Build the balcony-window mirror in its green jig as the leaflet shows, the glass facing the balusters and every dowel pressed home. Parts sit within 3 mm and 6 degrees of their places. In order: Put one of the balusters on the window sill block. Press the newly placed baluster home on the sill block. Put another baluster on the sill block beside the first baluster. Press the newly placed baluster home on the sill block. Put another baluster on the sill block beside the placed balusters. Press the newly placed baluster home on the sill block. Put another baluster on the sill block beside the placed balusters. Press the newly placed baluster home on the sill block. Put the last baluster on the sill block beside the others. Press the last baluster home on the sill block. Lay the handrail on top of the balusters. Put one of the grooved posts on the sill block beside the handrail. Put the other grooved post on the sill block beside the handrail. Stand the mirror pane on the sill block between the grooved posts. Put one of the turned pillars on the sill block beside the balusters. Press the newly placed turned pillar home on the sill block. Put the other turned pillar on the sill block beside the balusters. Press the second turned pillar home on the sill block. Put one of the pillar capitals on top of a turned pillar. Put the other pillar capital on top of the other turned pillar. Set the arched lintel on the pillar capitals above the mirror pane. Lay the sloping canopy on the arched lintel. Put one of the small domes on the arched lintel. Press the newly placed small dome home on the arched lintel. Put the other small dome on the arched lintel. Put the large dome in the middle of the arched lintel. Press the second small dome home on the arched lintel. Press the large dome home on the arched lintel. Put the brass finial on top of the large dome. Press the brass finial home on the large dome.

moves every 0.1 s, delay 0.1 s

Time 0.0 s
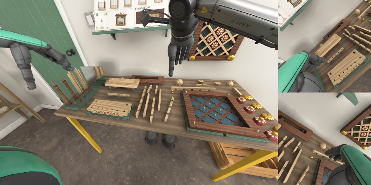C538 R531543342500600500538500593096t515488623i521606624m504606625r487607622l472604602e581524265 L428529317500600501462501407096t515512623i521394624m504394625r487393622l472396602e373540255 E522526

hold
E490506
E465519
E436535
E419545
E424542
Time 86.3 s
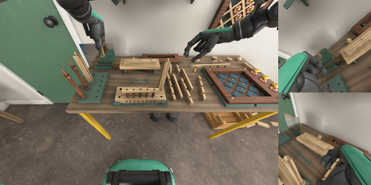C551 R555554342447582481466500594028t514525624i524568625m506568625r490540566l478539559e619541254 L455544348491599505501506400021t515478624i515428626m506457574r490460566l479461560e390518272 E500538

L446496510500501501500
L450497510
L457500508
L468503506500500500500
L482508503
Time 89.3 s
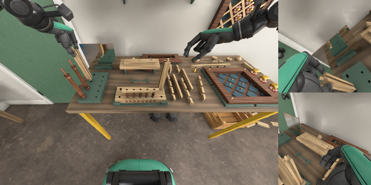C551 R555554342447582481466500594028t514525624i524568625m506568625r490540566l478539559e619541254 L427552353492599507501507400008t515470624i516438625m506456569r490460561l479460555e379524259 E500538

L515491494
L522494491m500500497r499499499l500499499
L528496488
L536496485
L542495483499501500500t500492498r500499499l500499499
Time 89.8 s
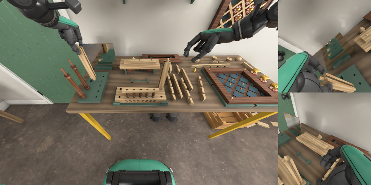C551 R555554342447582481466500594028t514525624i524568625m506568625r490540566l478539559e619541254 L439548348492599507501507400009t515471624i515438625m506456565r490460559l478459553e382522263 E500538

L546495481t500491498i501509498m500499499e515488518
L547495481t501489497i502511497r500499498l500499499
L545495481t501488497i502513496m500499499l500500499
L542496482499501500500t501486496i502514495r500499499
L536497485t502484496i502515495r500499499
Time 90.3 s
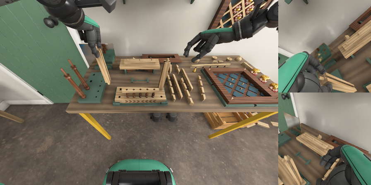C551 R555554342447582481466500594028t514525624i524568625m506568625r490540566l478539559e619541254 L463546338492599506500506400009t515470624i515439625m506455563r490458557l478458551e391517273 E500538

L529498488
L521500491t502487496i502512496m500500499r500499499e511494509
L515503493t501492498i501508498e509494506
L509507496t501494498i501507498r500499500
L504508498m500500501r500500501
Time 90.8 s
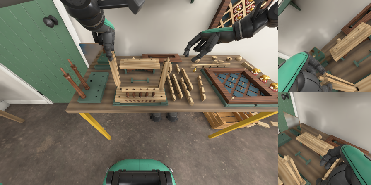C551 R555554342447582481466500594028t514525624i524568625m506568625r490540566l478539559e619541254 L473547333491599505500505400009t515470624i515438625m507455562r490457556l478458551e397514278 E500538

L501506499500501500500t500493498i501507498
Ll501500501
hold
hold
L500503501500499500500
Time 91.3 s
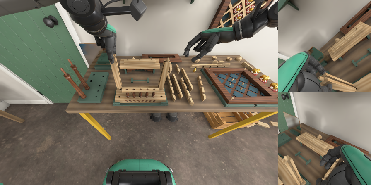C551 R555554342447582481466500594028t514525624i524568625m506568625r490540566l478539559e619541254 L474549333492599506499505400009t515471624i515438625m507455563r490457557l478458552e397515278 E500538

L500506502
L501505502
hold
L500500500
hold
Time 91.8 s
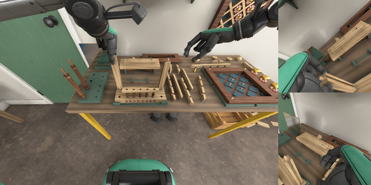C551 R555554342447582481466500594028t514525624i524568625m506568625r490540566l478539559e619541254 L474551334491599505500505400009t515471624i515438625m507455563r490457557l478458552e398516279 E500538

hold
L500499500501499500500
L500500500501498500500
L500502499
L500504499
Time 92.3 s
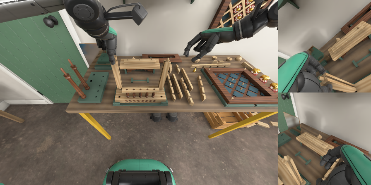C551 R555554342447582481466500594028t514525624i524568625m506568625r490540566l478539559e619541254 L474551334491599506501506400009t515471624i515438625m507455563r490457557l478458552e398516279 E500538

L500505500
L500505500
L500504500
L500504500
L500505499
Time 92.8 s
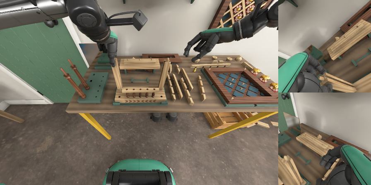C551 R555554342447582481466500594028t514525624i524568625m506568625r490540566l478539559e619541254 L474553334491599506502506400009t515471624i515438625m507455563r490457557l479458552e398517279 E500538

L500505499
hold
hold
hold
L500501500t502488497i502511497m500501502r500500501
L500503500t502482495i503517494m500501501
